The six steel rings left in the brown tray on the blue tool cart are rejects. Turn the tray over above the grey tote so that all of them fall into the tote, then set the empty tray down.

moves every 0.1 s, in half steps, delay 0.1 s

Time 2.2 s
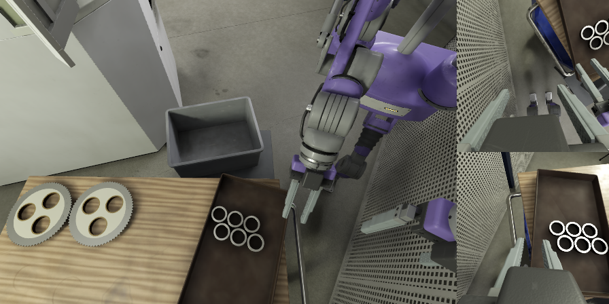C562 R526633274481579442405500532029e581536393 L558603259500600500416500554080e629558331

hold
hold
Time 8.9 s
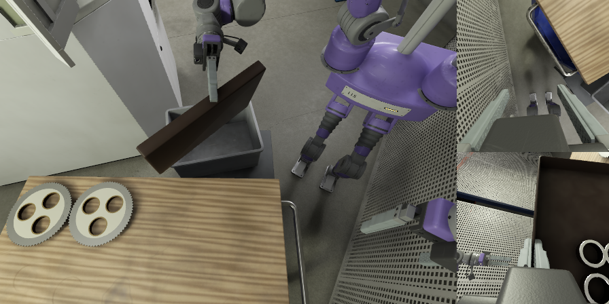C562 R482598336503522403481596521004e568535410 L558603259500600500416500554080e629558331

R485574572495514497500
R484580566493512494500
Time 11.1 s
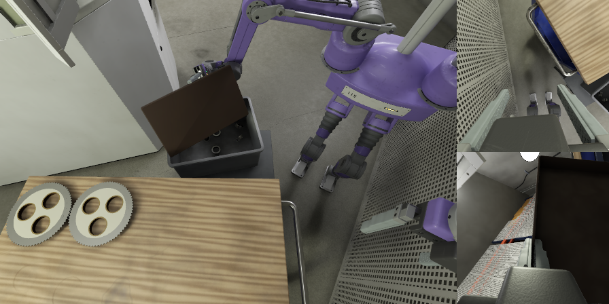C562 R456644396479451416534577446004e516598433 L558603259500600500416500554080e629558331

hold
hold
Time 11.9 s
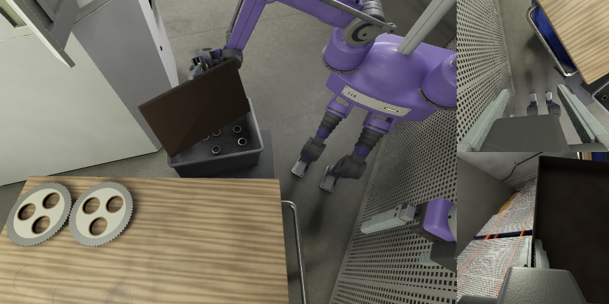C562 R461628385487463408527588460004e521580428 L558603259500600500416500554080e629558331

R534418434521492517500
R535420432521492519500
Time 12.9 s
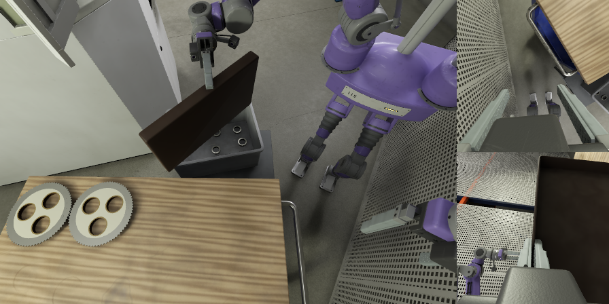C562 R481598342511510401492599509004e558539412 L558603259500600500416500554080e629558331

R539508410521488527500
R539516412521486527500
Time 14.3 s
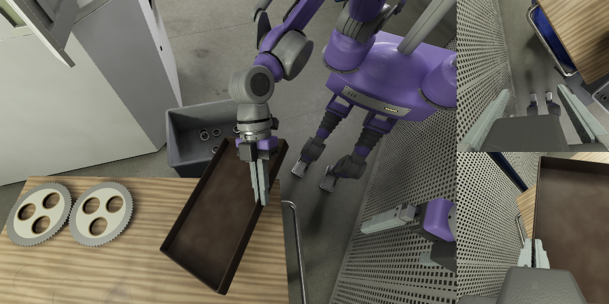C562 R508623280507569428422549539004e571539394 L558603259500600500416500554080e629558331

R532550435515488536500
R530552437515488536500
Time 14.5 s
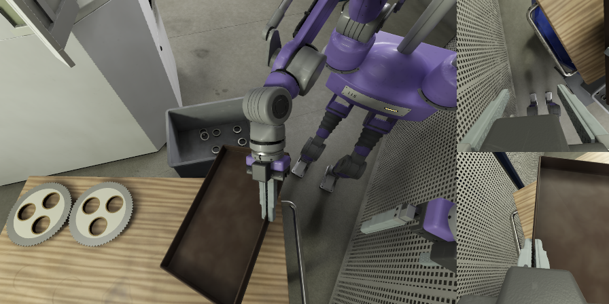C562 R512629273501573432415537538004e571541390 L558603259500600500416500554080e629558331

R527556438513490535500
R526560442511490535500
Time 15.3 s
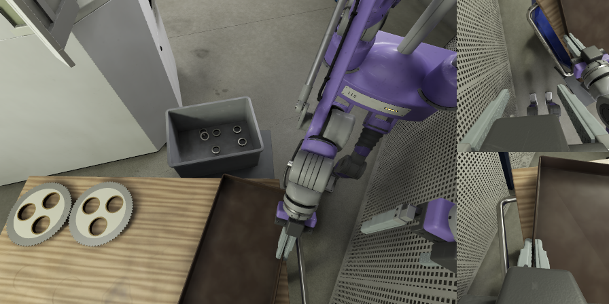C562 R520653256482579441405502531004e571553373 L558603259500600500416500554080e629558331

R499506504499500504500
R500500502500500502500
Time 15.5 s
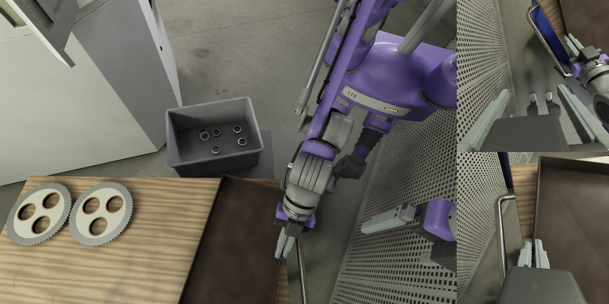C562 R519655256481579442405500531004e571554372 L558603259500600500416500554080e629558331

R500498502
hold
R500500500500500500526
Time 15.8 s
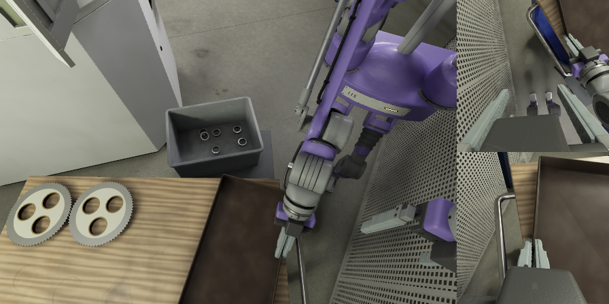C562 R519655256481579442405500531004e571554372 L558603259500600500416500554080e629558331

hold
hold
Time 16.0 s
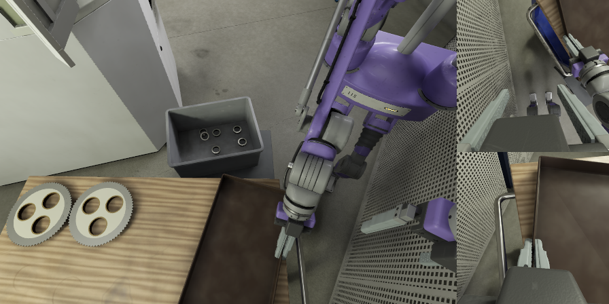C562 R519655256481579442405500531009e571554372 L558603259500600500416500554080e629558331

hold
hold
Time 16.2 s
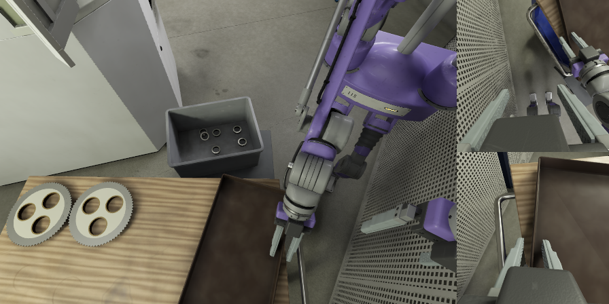C562 R519655256481579442405500531030e571554372 L558603259500600500416500554080e629558331

hold
R502496502
R504476511
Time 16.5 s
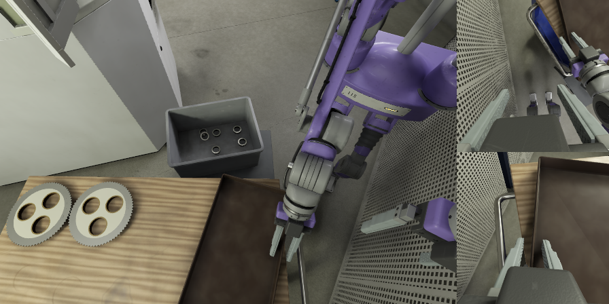C562 R519655256481579442405500531030e571554372 L558603259500600500416500554080e629558331

R506452520500500500540
R509430533500500500540
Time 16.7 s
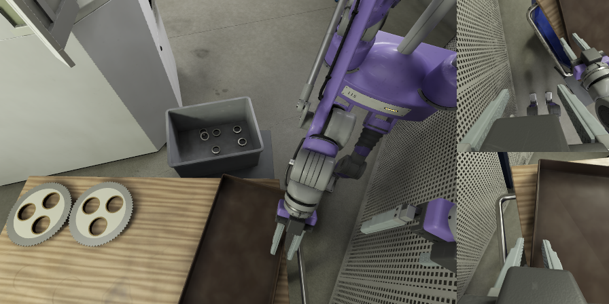C562 R520651258481579442405500531030e571553373 L558603259500600500416500554080e629558331

R513414544500500500540
R516410550500500500540
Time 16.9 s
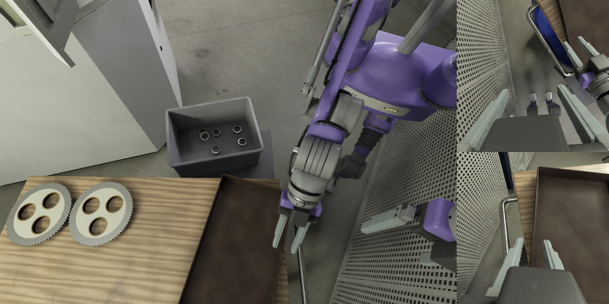C562 R521643262481579442405500531039e573548378 L558603259500600500416500554080e629558331

R518412551500500500533
R515424546
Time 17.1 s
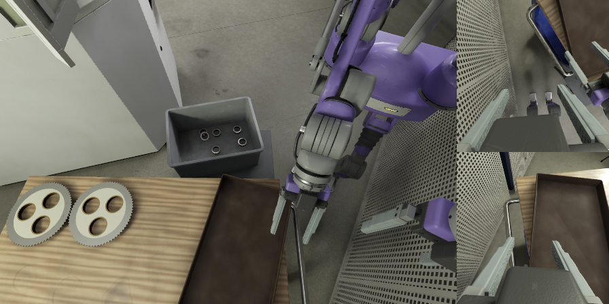C562 R523633267481579442405500531068e577542385 L558603259500600500416500554080e629558331

R513438537
R508464522
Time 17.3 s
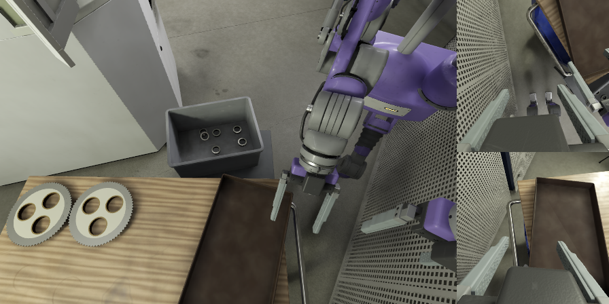C562 R524625272481579442405500531080e580537392 L558603259500600500416500554080e629558331

hold
hold
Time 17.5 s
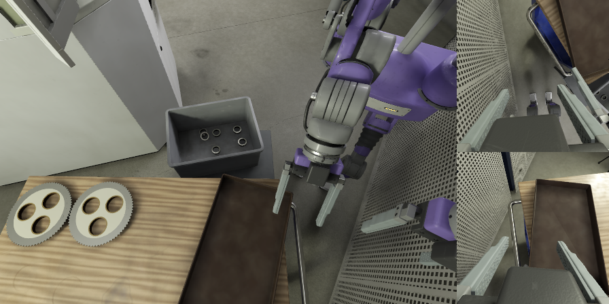C562 R525622274481579442405500531080e582535395 L558603259500600500416500554080e629558331

hold
hold
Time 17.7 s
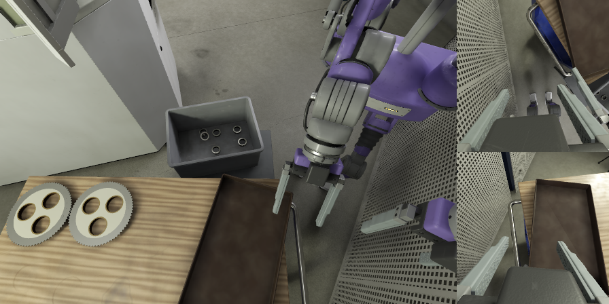C562 R525622274481579442405500531080e582535395 L558603259500600500416500554080e629558331

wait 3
R498502500
hold
hold
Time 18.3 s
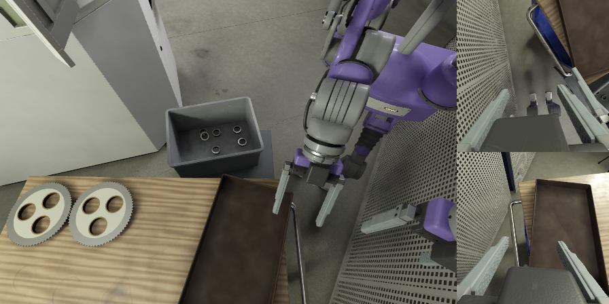C562 R525623274481579442405500531080e582535395 L558603259500600500416500554080e629558331

hold
hold
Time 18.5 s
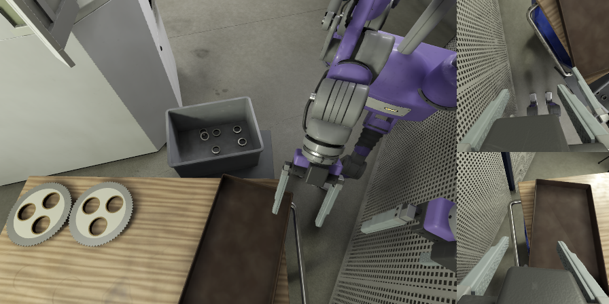C562 R525623274481579442405500531080e582535395 L558603259500600500416500554080e629558331

hold
hold
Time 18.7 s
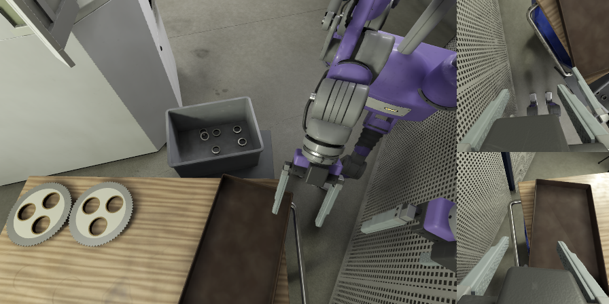C562 R525623274481579442405500531080e582535395 L558603259500600500416500554080e629558331

hold
hold
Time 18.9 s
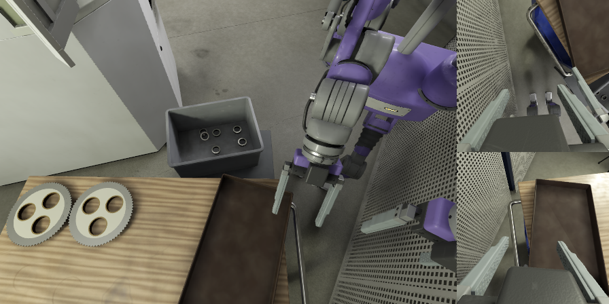C562 R525623274481579442405500531080e582535395 L558603259500600500416500554080e629558331

hold
hold
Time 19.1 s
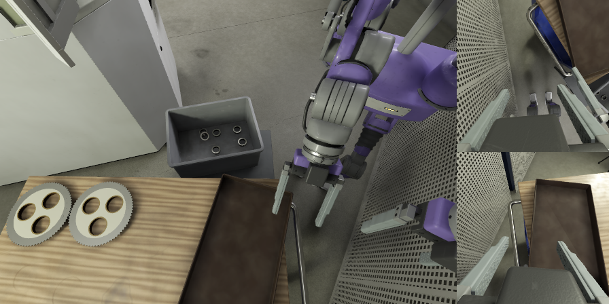C562 R525623274481579442405500531080e582535395 L558603259500600500416500554080e629558331

done
